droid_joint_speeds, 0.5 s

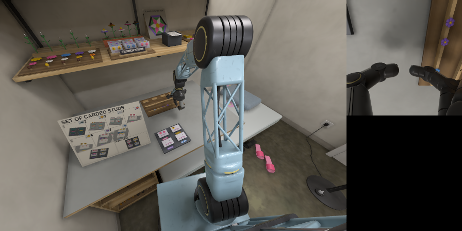R joints 2 28 1 105 0 44 -16, 715 -6 849, 5 1 -100, 97 25 6, 19, tips 0 -22 158, 30 125 157, 0 20 160, -30 122 159. Torso joints 344. Base. Camera 18 186 1496, 67 -15 -72, -22 -98 0

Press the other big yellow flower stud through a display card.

[0.11, 0.34, 0.01, -0.57, 0.02, 0.23, -0.12, 0.87, 0.000, 0.000, 0.000, 0.000, 0.000, 0.000, 0.000, 0.000, 0.000, 0.000, 0.000, 0.000, 0.000, 0.000, 0.000, 0.000]
